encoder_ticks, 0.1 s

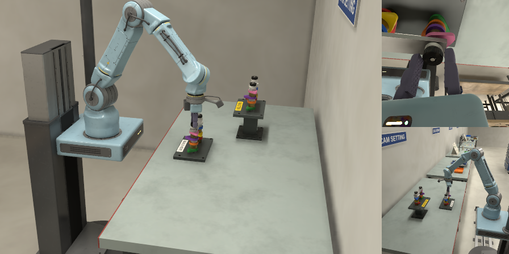R joints 15 24 -5 110 -12 54 124, 496 -152 140, 0 -1 -100, 34 -94 1, 34. Torso joints 511. Base. Camera 790 -1773 783, -17 91 -37, 98 20 2
2218,2321,1987,3296,1915,2661,3461,34,511,0,0,2048

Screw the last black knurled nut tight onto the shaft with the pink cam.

2268,2325,2061,3287,1875,2664,3186,34,511,0,0,2048
